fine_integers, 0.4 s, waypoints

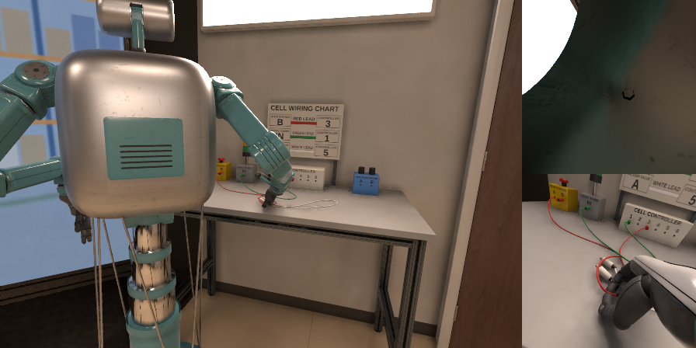R 148 -463 846, 31 33 -89, 74 -67 1, 0, tips 18 39 106, 19 54 108, 7 44 74. L 94 196 843, -63 -8 -77, -78 6 63, 96, tips 15 12 123, 21 -106 124, 4 -106 125. Base. Camera -901 23 1228, 90 -40 -20, -40 -92 3
14841,-46285,84604,-26407,-11733,-6325,0,1795,3894,10598,1901,5438,10771,659,4366,7385,9405,19573,84330,17604,-18282,-5464,9600,1518,1199,12309,2120,-10566,12424,410,-10620,12530,0,0,0

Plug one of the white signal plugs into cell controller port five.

14810,-46281,84185,-26274,-11828,-6344,30,2050,5798,9274,2282,3388,9345,659,4375,6869,9423,19506,84322,17605,-18342,-5441,9600,1517,1199,12309,2120,-10566,12424,410,-10619,12530,-31,24,-1
